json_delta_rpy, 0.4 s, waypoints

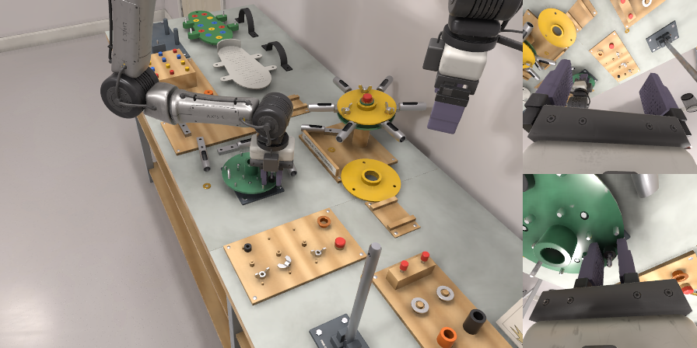R 263 -152 45, 1 0 -100, 80 60 1, 22. L 579 -120 375, 0 0 -100, 36 -93 0, 94. Base. Camera 755 -727 756, -49 54 -68, 74 68 0

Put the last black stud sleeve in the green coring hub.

{"right": {"position": {"x": 0.8, "y": -0.9, "z": 6.0}, "grip": 0.31}, "left": {"position": {"x": -0.1, "y": 0.1, "z": 0.0}}, "base": {"forward": -0.1, "left": 0.0, "turn_left": 0.0}}
